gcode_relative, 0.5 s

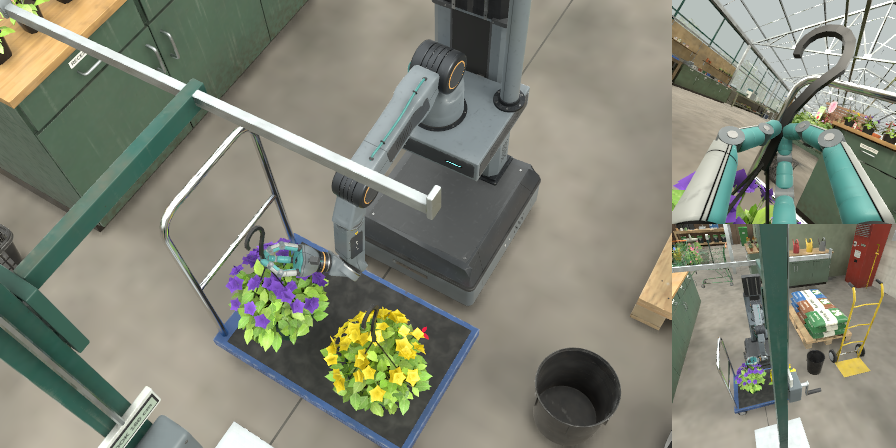R 675 -194 668, 58 -69 44, -77 -64 0, 1, tips 0 -12 145, 5 4 143, -7 5 144. Camera 1294 699 2433, -39 -37 -84, -55 83 -12

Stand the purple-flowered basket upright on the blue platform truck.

G91 G1 X-0.2 Y-0.2 Z-45.8 A0.0 B0.0 C0.0 S29.7
